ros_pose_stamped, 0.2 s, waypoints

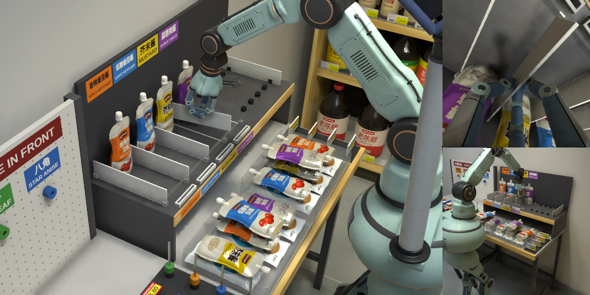R 600 -48 236, 19 1 -98, -14 99 -2, 0, tips 0 -9 146, 4 5 146, -5 5 144. Base. Camera -100 1261 1214, 34 -72 -60, -89 -46 4
pose: {position: {x: 0.6000, y: -0.0482, z: 0.2364}, orientation: {x: -0.071, y: 0.993, z: -0.002, w: 0.097}}
gripper: {position: 0.0000}
thumb: {thumb_x: 0.0000, thumb_y: -0.0087, thumb_z: 0.1460}
index: {index_x: 0.0044, index_y: 0.0047, index_z: 0.1457}
middle: {middle_x: -0.0053, middle_y: 0.0049, middle_z: 0.1438}
base: {forward: 0.0000, left: 0.0000, turn_left: 0.000}

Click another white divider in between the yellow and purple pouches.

pose: {position: {x: 0.6005, y: -0.0420, z: 0.2311}, orientation: {x: -0.029, y: 0.995, z: -0.006, w: 0.097}}
gripper: {position: 0.0415}
thumb: {thumb_x: 0.0000, thumb_y: 0.0218, thumb_z: 0.1232}
index: {index_x: -0.0283, index_y: -0.0166, index_z: 0.1100}
middle: {middle_x: 0.0267, middle_y: -0.0155, middle_z: 0.1121}
base: {forward: 0.0000, left: 0.0004, turn_left: 0.000}
